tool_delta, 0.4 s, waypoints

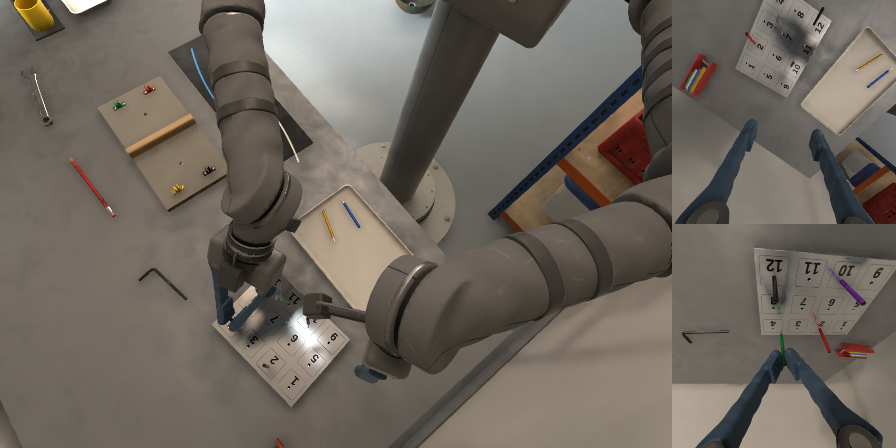R -133 660 94, -26 85 -46, 87 0 -49, 4. L 91 589 54, 0 100 0, 38 0 92, 82. Camera 760, 5 93 36, 100 -5 0

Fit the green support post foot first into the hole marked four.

R499485517500499500496
